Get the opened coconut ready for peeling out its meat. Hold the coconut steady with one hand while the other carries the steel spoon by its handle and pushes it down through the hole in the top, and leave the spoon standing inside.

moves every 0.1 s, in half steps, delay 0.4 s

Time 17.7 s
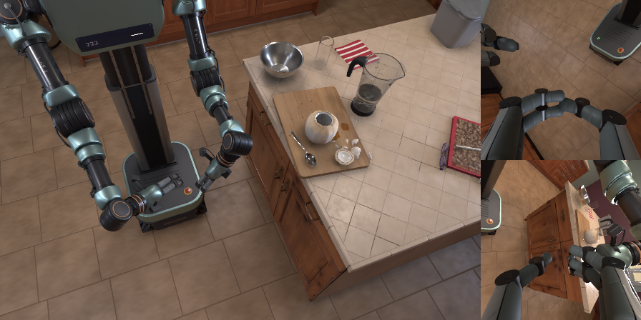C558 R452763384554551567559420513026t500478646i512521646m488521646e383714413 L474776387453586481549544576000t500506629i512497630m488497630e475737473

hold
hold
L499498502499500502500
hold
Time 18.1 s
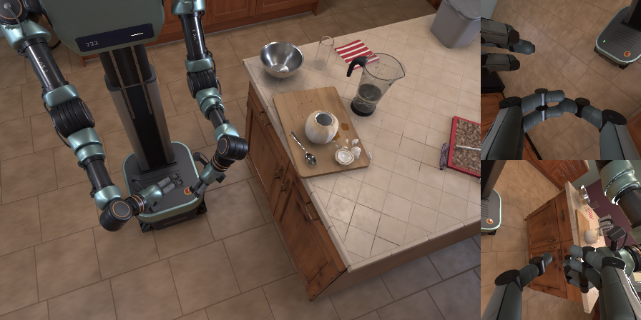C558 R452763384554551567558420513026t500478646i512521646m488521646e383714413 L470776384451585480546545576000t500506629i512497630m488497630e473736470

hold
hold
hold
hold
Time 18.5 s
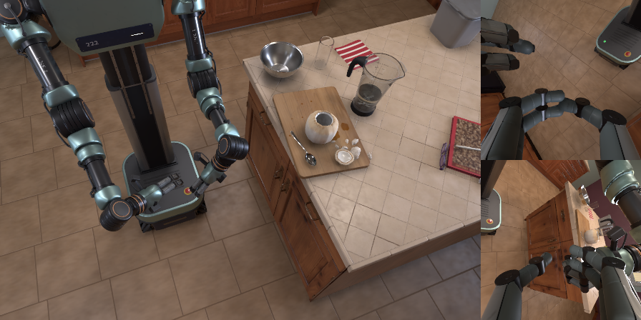C558 R452763384554550567558420513026t500478646i512521646m488521646e383714413 L471776384450584480546546576000t500506629i512497630m488497630e473736471

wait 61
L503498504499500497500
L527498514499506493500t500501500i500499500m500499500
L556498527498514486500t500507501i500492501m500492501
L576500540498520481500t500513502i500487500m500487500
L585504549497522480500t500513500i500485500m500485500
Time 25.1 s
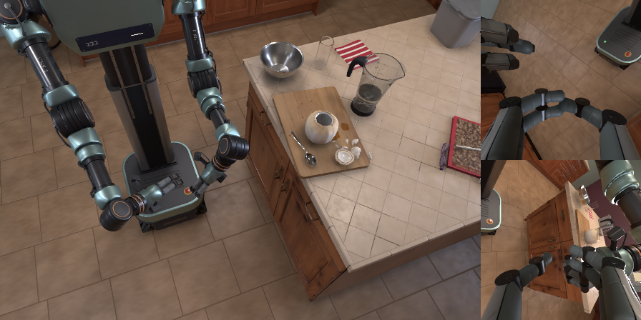C558 R452763384554551567558420513026t500478646i512521646m488521646e383714413 L471776384450584480546546576000t500506629i512497630m488497630e473736471

L586506556498522478500
L583504557498522478500
L582504558499522477500t500502500
L581506560499522477500
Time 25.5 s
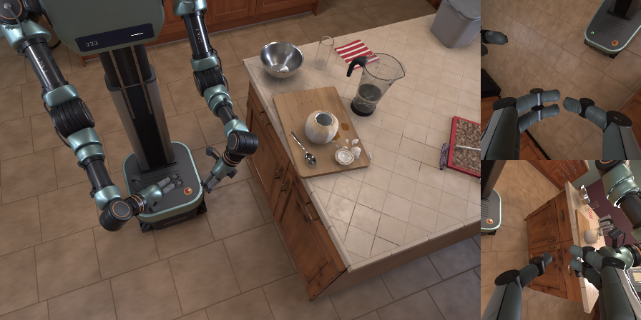C558 R452763384554550567558420513026t500478646i512521646m488521646e383714413 L484777390458589484559541570009t500514630i512489631m488489631e479736473

L581508560498522478500
L583508561498524478500
L581506560499522477500
L583506561499522477500
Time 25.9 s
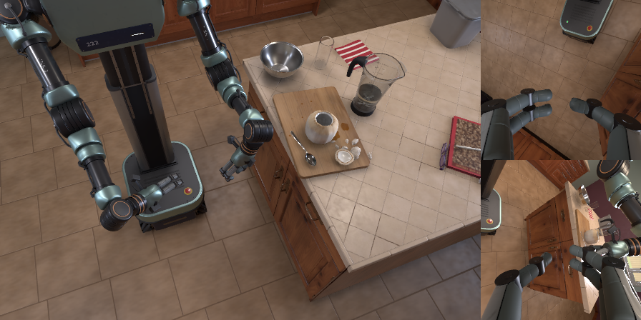C558 R453763384554551567558420513026t500478646i512521646m488521646e383714413 L503778403471595488575531558023t500521629i512481631m488481631e489737481

L580508562499522477500
L580508562499524477500
L580508562498522478500
L582508563498522478500
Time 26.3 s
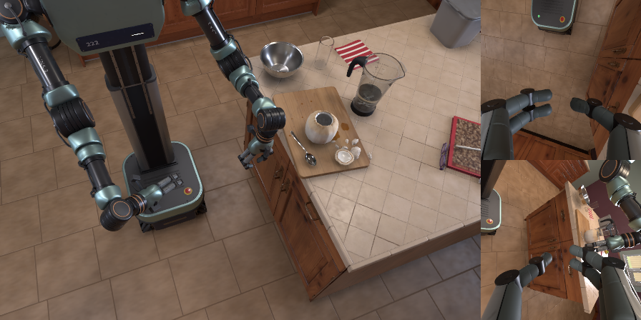C558 R453763384554551567559420513026t500478646i512521646m488521646e383714413 L521780415485598490588518544024t500521630i512480631m488480631e499735493

L580508562499522477500
L579506561499522477500
L580506559498522478500
L576506558498522478500
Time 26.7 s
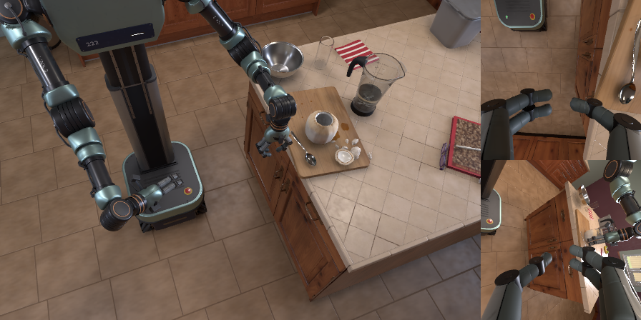C558 R453763384554551567559420513026t500478646i512521646m488521646e383714413 L540783429499600490596504528024t500521630i512480631m488480631e508731506

L567506553498518481500
L551504540498514486500
L528500524498508490500
hold
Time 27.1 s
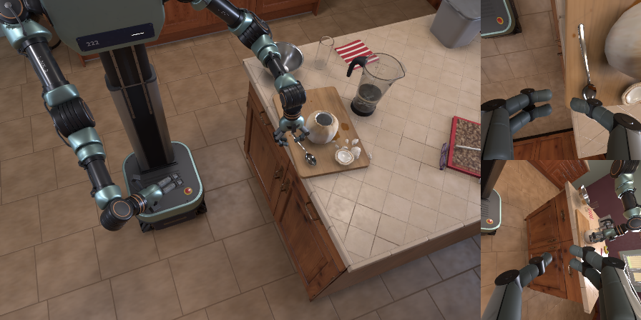C558 R453763384554551567559420513026t500478646i512521646m488521646e383714413 L558785442514598488599488512024t500521630i512480631m488480631e517722520

hold
L497498501500500500500
hold
hold
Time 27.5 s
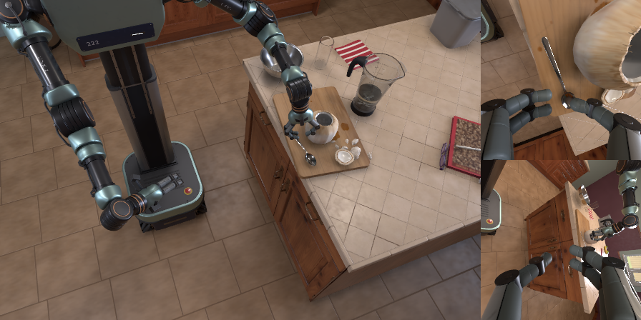C558 R453763384554551567559420513026t500478646i512521646m488521646e383714412 L567786448521597486598479503024t500521630i512480631m488480631e521715528

hold
hold
L495496502
hold
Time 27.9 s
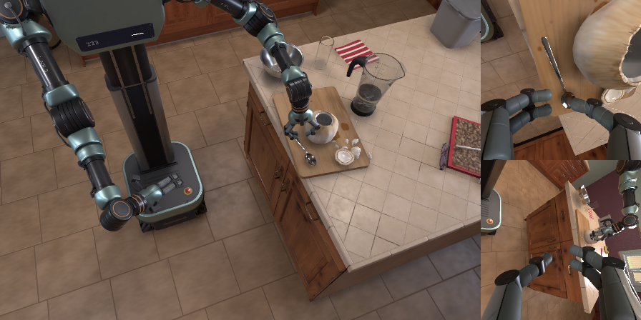C558 R453763384554551567559420513026t500478646i512521646m488521646e383714412 L568786448521597486598479503024t500521630i512480631m488480631e522715528

hold
hold
L503518499
L510542494
L510554489
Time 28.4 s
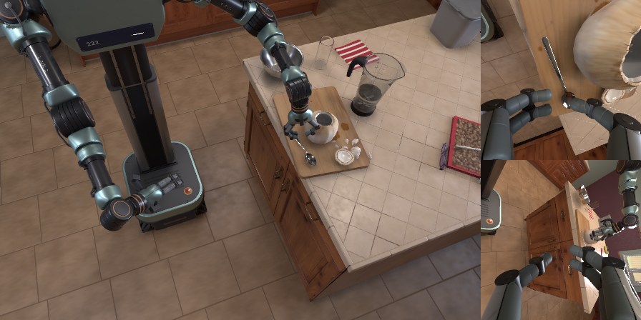C558 R453763384554551567559420513026t500478646i512521646m488521646e383714412 L567786448521597486598479503024t500521630i512480631m488480631e521715528

L509554491
L508548493
L507538495
L503528499
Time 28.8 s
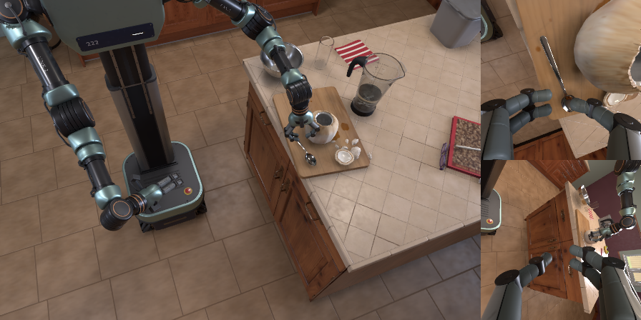C558 R453763384554551567559420513026t500478646i512521646m488521646e383714412 L568790448521597486598479503024t500521630i512480631m488480631e519718525

L499520502
L499508502
L497500501500502500500
hold
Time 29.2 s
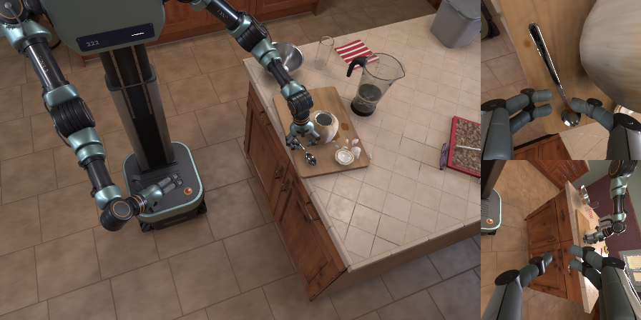C558 R453763384554551567559420513026t500478646i512521646m488521646e383714412 L571801446521597486598479503024t500521630i512480631m488480631e515725518

hold
hold
hold
L499498502t500493500i500505500m500505500
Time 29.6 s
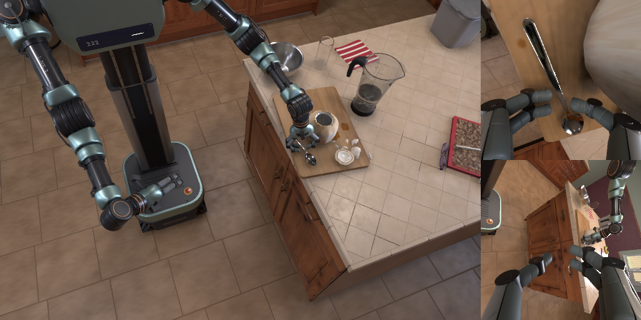C558 R453763384554551567559420513026t500478646i512521646m488521646e383714413 L571804446521597486598479502024t500521630i512480631m488480631e513726516

hold
Li500505500m500505500
Lt500497500i500505500m500505500
Lt500498500i500505500m500505500
Lt500498500i500505500m500505500
Lt500502500i500499500m500505500
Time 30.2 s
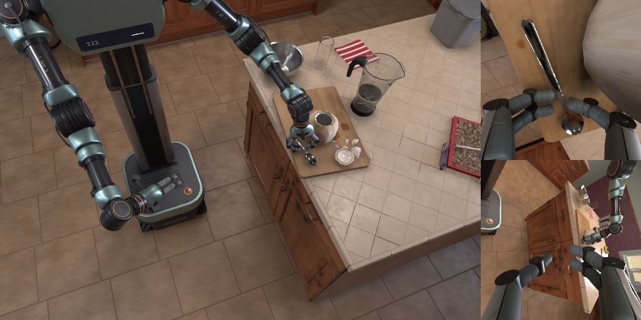C558 R453763384554551567559420513026t500478646i512521646m488521646e383714412 L571805446521597486598479502015t500516630i512484631m488484631e514726516

Li500499500m500505500
Lm500505500
Lt500499499i500501499m500500499
Lt500496499i500503499m500501499
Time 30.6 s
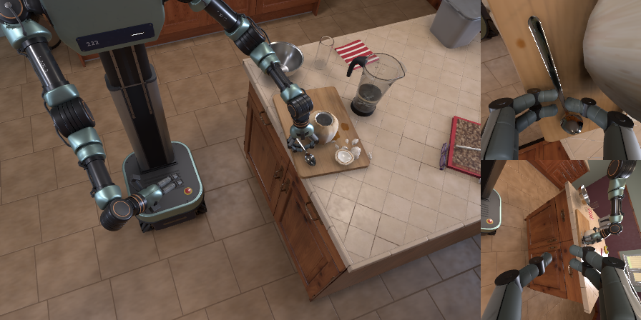C558 R453763384554551567559420513026t500478646i512521646m488521646e383714412 L571804446521597486598479502008t500514630i512488631m488489631e514726516

Lt500496500i500504500m500502500
Lt500495500i500505500
Lt500499500i500500499m500499501
Lt500498498i500501498m500500499
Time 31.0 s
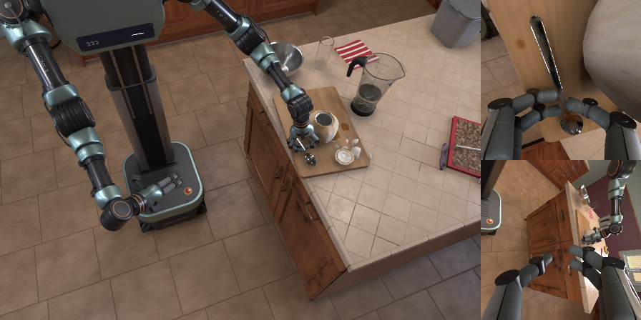C558 R453763384554551567559420513026t500478646i512521646m488521646e383714412 L571805446521597486598479502008t500516629i512487631m488493630e514726516

Lt500498498i500502498
hold
Lt500498499i500503499m500502499
hold
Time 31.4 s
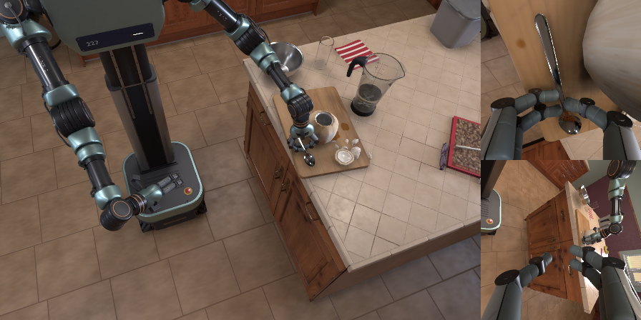C558 R453763384554551567559420513026t500478646i512521646m488521646e383714412 L571804446521597486598479502004t500513630i512489631m488494631e514726516

hold
Lm500501500
Lt500498499
hold
Li500502500
Lt500498500
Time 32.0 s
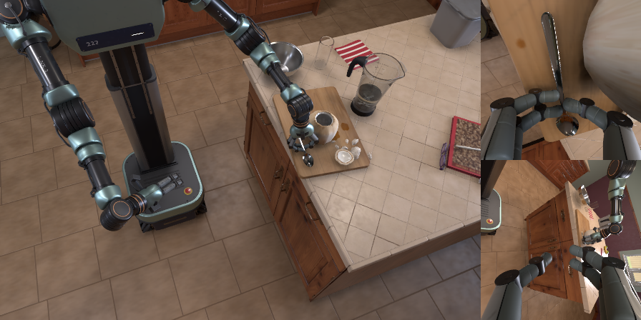C558 R453763384554551567559420513026t500478646i512521646m488521646e383714412 L571804446521597486598479502002t500511628i512490630m488496629e514726516

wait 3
L496490503i500503499m500502499
L493480505
L490470506t500498499
L490464506t500497499m500503499
L490462506i500501500m500503498
L490464506
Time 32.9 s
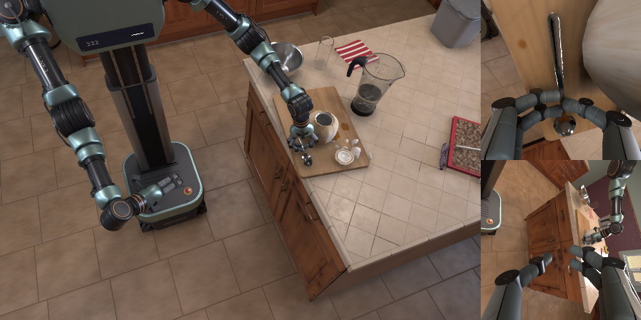C558 R453763384554551567559420513026t500478646i512521646m488521646e383714412 L571803446521597486598479502000t500511629i512491630m488495630e514726517

L494478503
hold
hold
hold
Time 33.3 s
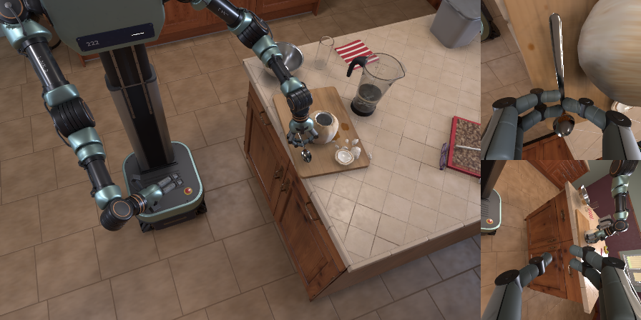C558 R453763384554551567559420513026t500478646i512521646m488521646e383714412 L570797447521597486598479502000t500511629i512491630m488495630e516723521

L480482492501494503500
L461466480503490508500
L443456466502486513500
L430456457503484515500
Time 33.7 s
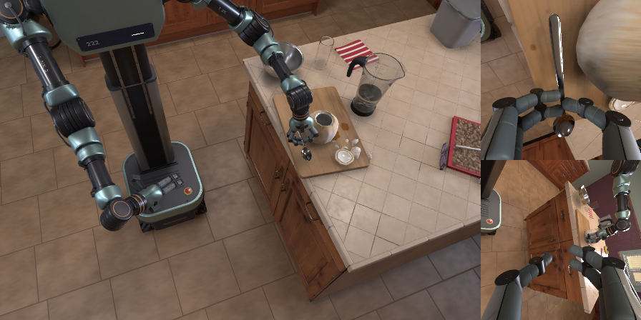C558 R453763384554551567559420513026t500478646i512521646m488521646e383714412 L569795447521597486598479502000t500511629i512491630m488495630e517721523

L418462449505482516500
L412468443507480517500
L408474439506480519500
L408480439506480519500
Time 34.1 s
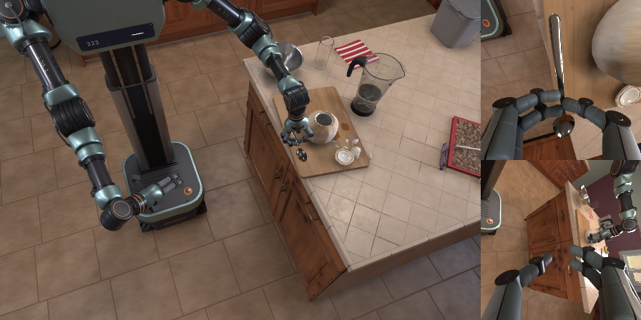C558 R453763384554551567559420513026t500478646i512521646m488521646e383714412 L561789442515598489599486510000t500511629i512491630m488495630e517722521

L408488439504480518500m500504498
L406490438504480518500
L408490439506482519500
L408490439506482519500
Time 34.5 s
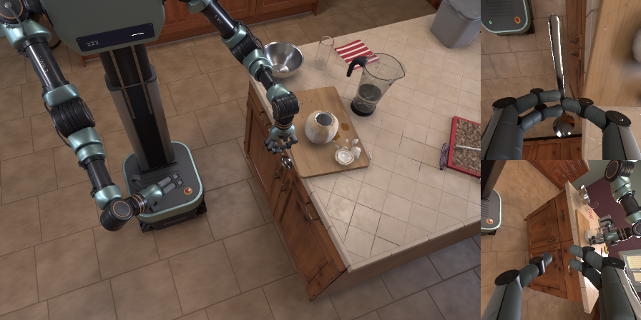C558 R453763384554551567559420513026t500478646i512521646m488521646e383714412 L542783429503600494597498524000t500511629i512491630m488495630e510730508

L407490436504480518500
L407490436504480518500
L410490440504480518500
L411492441504480518500
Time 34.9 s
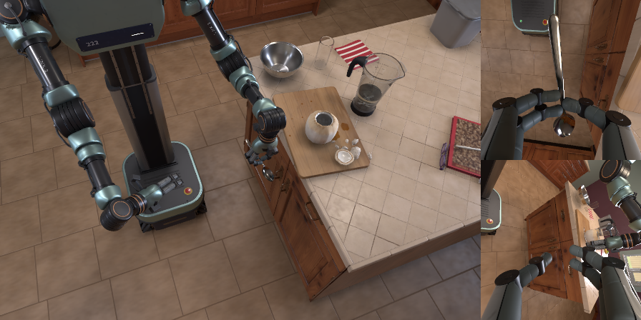C558 R453763384554551567559420513026t500478646i512521646m488521646e383714413 L522781415490600498592510537000t500511629i512491630m488496630e499735491

L408490439504480518500
L408490439504480518500
L413492441503482515500
L418492446503484515500
